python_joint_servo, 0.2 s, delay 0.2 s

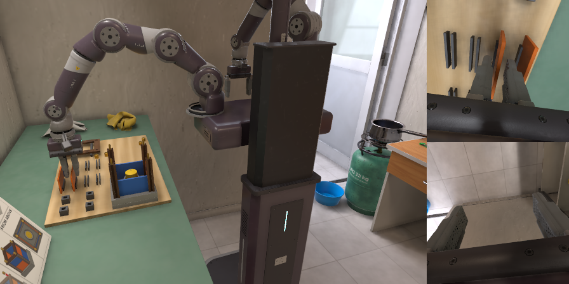R joints -24 6 23 115 0 37 24, 344 -62 213, 0 0 -100, 0 100 0, 94. L joints 84 46 21 79 0 35 -85, 107 643 65, 0 -1 -100, 0 100 -1, 20. Torso joints 769. Base. Camera -858 496 563, 86 -31 -41, -34 -94 1
right.servo_j([-0.415, 0.098, 0.395, 2.011, 0.001, 0.639, 0.414])
right.gripper.move(0.094)
left.servo_j([1.470, 0.804, 0.361, 1.375, 0.006, 0.606, -1.476])
left.gripper.move(0.020)
torso.move(0.769)
base.move(0.000, 0.000, 0.000)

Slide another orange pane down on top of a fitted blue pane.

left.servo_j([1.467, 0.805, 0.367, 1.377, -0.007, 0.591, -1.462])
left.gripper.move(0.000)
